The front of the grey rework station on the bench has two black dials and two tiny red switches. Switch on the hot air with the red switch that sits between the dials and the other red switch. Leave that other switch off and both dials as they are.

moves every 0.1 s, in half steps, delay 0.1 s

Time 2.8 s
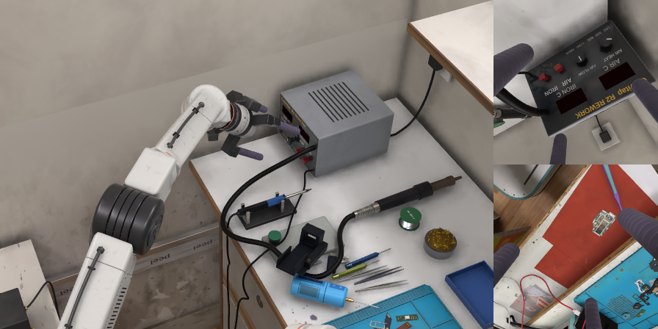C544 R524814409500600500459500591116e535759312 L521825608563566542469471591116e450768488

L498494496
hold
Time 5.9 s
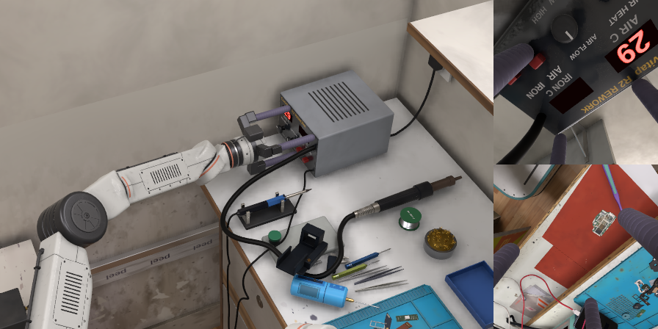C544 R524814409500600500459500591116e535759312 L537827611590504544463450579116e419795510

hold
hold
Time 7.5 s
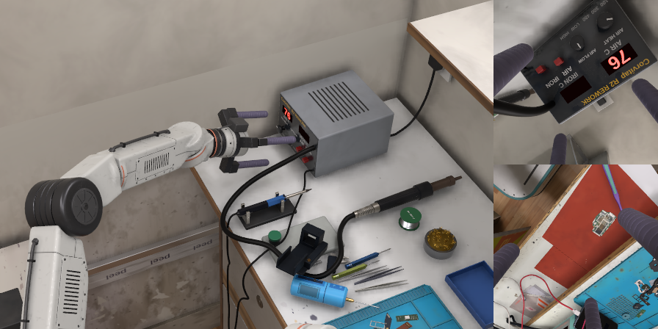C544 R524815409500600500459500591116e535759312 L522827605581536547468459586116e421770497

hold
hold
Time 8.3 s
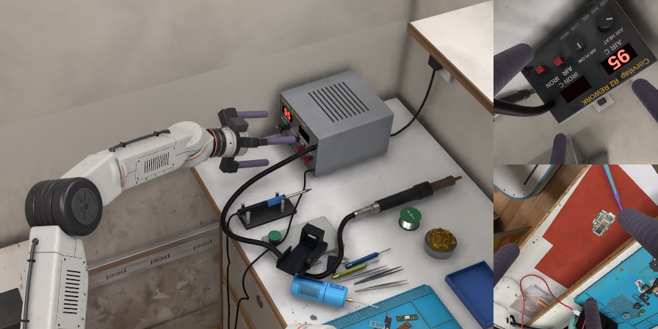C544 R524814409500600500459500591116e535759312 L522827605581536547468459586116e421770497

hold
hold
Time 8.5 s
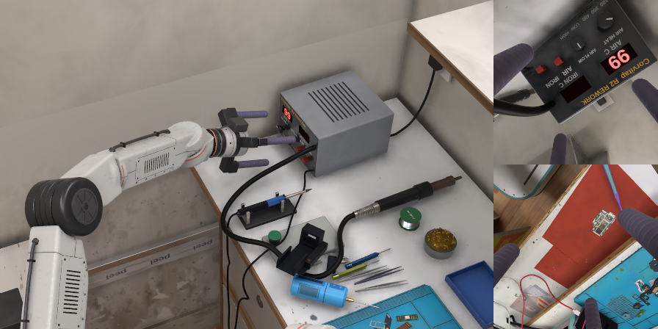C544 R524814409500600500459500591116e535759312 L522827605581536547468459586116e421770497

hold
hold
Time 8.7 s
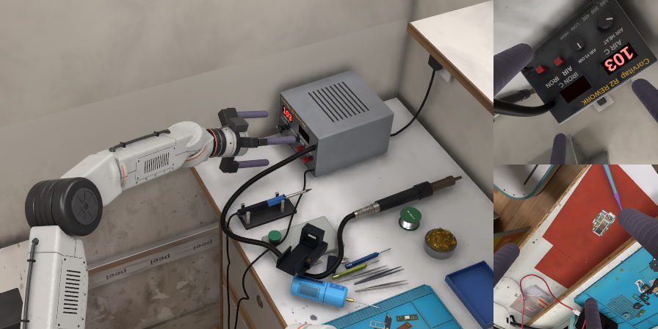C544 R524814409500600500459500591116e535759312 L522827605581536547468459586116e421770497

hold
hold
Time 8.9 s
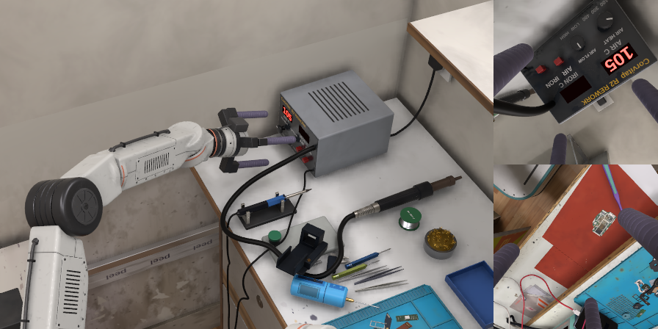C544 R524814409500600500459500591116e535759312 L522827605581536547468459586116e421770497

done
